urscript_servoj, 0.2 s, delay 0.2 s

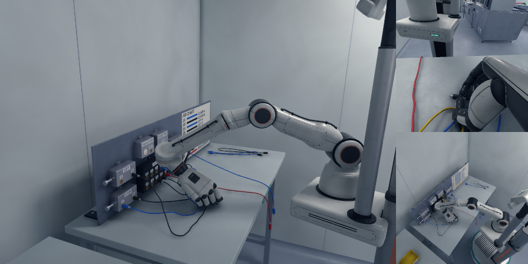R joints -36 61 60 -124 -131 101, 475 290 849, -6 -49 -87, -99 14 -1, 0, tips 26 48 155, 26 75 156, 9 63 90, -14 61 80, -31 59 72. Torso joints 517. Base. Camera -225 1230 1471, 62 -74 -26, -77 -64 1
servoj([-0.6334, 1.0620, 1.0464, -2.1669, -2.2921, 1.7689])
rq_move(255)
set_thumb([0.026, 0.048, 0.155])
set_index([0.026, 0.075, 0.156])
set_middle([0.009, 0.063, 0.090])
set_ring([-0.014, 0.061, 0.080])
set_little([-0.031, 0.059, 0.072])
set_torso([0.517])
set_base([0.000, 0.000, 0.0000])

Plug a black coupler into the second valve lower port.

servoj([-0.6503, 1.0002, 1.1419, -2.1951, -2.2500, 1.7244])
rq_move(254)
set_thumb([0.025, 0.058, 0.150])
set_index([0.028, 0.068, 0.152])
set_ring([-0.014, 0.061, 0.079])
set_little([-0.031, 0.059, 0.073])
